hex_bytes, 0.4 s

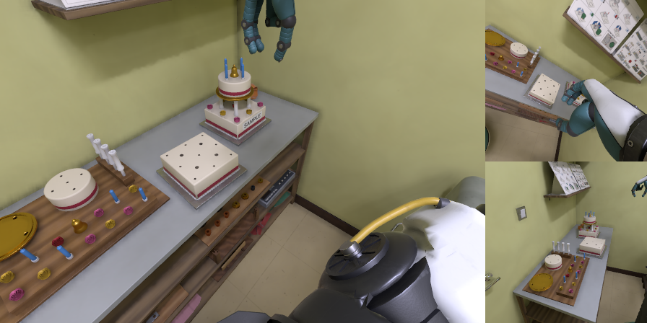R 42 142 427, 0 100 0, -65 0 76, 38, tips 15 20 124, 24 74 125, 6 73 125, -10 40 66, -22 39 60. Base. Head -41 44. Camera 717, 0 70 72, 100 0 0

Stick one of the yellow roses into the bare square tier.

77987D86C7CB7DD7B198A800800800800800800800800800800800800800800800800800800800800
